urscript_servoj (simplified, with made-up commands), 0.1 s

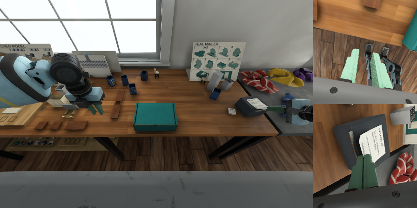R joints 111 89 -113 83 121 -25 -127, 508 -619 911, 70 13 -70, 69 12 72, 0. L joints 110 56 -88 116 91 -92 60, 438 260 984, -1 0 -100, 1 -100 0, 22. Torso joints 450. Base. Head 0 50. Camera 166 -1 1359, 64 0 -77, 0 -100 0
right: servoj([1.9395, 1.5560, -1.9657, 1.4571, 2.1117, -0.4435, -2.2203])
right: rq_move(255)
left: servoj([1.9271, 0.9806, -1.5305, 2.0287, 1.5812, -1.6020, 1.0541])
left: rq_move(204)
set_torso([0.450])
set_base([0.000, 0.000, 0.0000])
set_head([-0.0003, 0.8728])

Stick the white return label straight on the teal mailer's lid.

right: servoj([1.9785, 1.5704, -1.9056, 1.4748, 2.0000, -0.5302, -2.1121])
left: servoj([1.9121, 0.8454, -1.5293, 1.9003, 1.5625, -1.5966, 1.0602])
set_base([0.000, 0.000, -0.0003])
